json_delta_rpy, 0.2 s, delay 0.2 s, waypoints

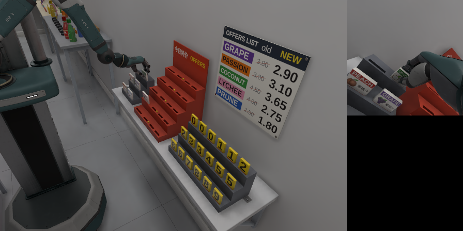R 44 623 150, 0 42 -91, 0 91 42, 5, tips 15 37 124, 24 57 125, 7 57 125. Base. Camera 1058 178 688, -68 43 -60, 52 86 2

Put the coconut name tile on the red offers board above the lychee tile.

{"arm": {"position": {"x": -0.1, "y": -3.1, "z": 16.8}, "rotation": {"roll": -0.1, "pitch": -0.5, "yaw": -0.6}, "grip": 0.00, "thumb": {"thumb_x": 0.9, "thumb_y": 10.9, "thumb_z": -3.5}, "index": {"index_x": -1.0, "index_y": -4.4, "index_z": -1.8}, "middle": {"middle_x": -0.1, "middle_y": -5.0, "middle_z": -1.9}}, "base": {"forward": 0.3, "left": 0.0, "turn_left": 0.0}}
